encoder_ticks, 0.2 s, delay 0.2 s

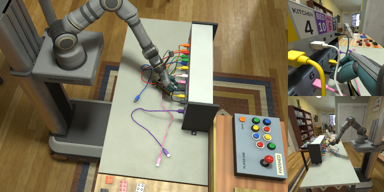R joints -29 53 -23 107 80 -34 40, 566 -55 90, 75 -2 -66, -2 -100 1, 1, tips 11 30 104, 13 50 106, 6 37 57. Torso joints 583. Base. Camera 490 -824 1262, -6 51 -86, 99 12 0
1721,2646,1791,3267,2964,1665,2498,1,11,30,104,13,50,106,6,37,57,583,0,0,2048

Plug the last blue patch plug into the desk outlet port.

1713,2622,1787,3295,2949,1664,2508,18,13,18,105,13,60,105,6,36,61,583,0,0,2048
